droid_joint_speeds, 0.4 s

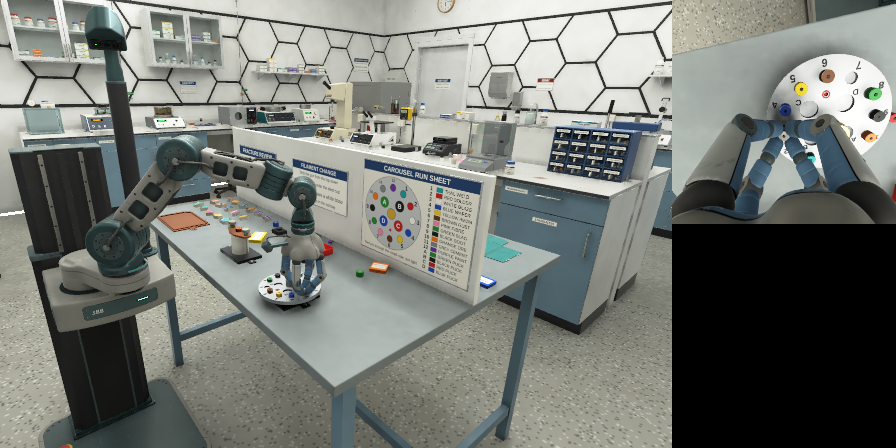R joints -20 -34 34 80 0 66 -70, 483 419 904, 0 0 -100, -55 83 0, 10, tips 0 -15 157, 15 0 157, 0 15 157, -15 0 157. Torso joints 539. Base. Camera 1244 -119 1407, -72 61 -33, 64 76 2

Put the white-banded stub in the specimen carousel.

[0.01, -0.01, 0.01, 0.02, 0.00, -0.03, 0.00, 1.00, 0.000, 0.000, 0.000, 0.000, 0.000, 0.000, 0.000, 0.000, 0.000, 0.000, 0.000, 0.000, 0.000, 0.000, 0.000, 0.000]
